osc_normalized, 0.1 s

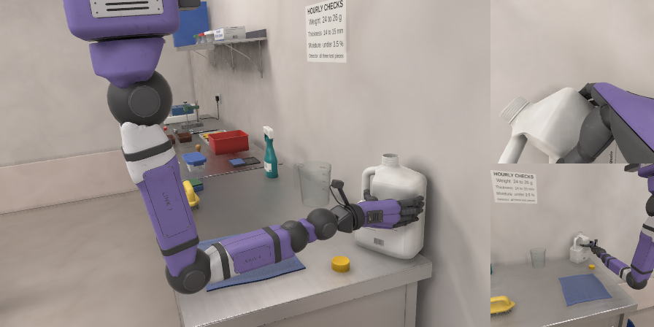R 602 66 169, 78 63 -1, 63 -78 0, 93, tips 16 -21 117, 21 115 111, 4 117 114, -12 115 113, -28 110 92. Base. Camera -23 -741 579, 26 92 -29, 95 -30 -8

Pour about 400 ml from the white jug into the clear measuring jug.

[0.000, 0.000, 0.000, 0.000, 0.000, 0.000, -1.00, 0.001, 0.014, 0.008, 0.000, -0.013, 0.007, 0.000, -0.007, 0.005, 0.000, 0.007, -0.002, 0.000, -0.006, 0.002, 0.000, 0.000, 0.000]
